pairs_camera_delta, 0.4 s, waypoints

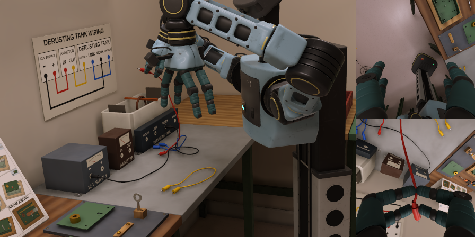R -99 -142 1643, -40 89 20, 9 26 -96, 0, tips 19 -7 109, 19 8 109, -19 12 108, -19 -13 108. L 19 -30 1042, 7 96 27, -55 -18 81, 112, tips 19 66 131, 19 -66 131, -19 -66 131, -19 66 131. Base. Camera 664, -7 -96 -27

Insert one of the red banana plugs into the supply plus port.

R: position x=-40 y=-89 z=-114 rotation rx=-1.5 ry=-6.7 rz=+9.0 thumb thumb_x=+0 thumb_y=+4 thumb_z=-2 index index_x=+0 index_y=-7 index_z=-4 middle middle_x=+0 middle_y=-5 middle_z=-3 ring ring_x=+0 ring_y=+6 ring_z=-3 | L: position x=+0 y=+0 z=-1 | base forward=+0 left=+0 turn_left=+0.0
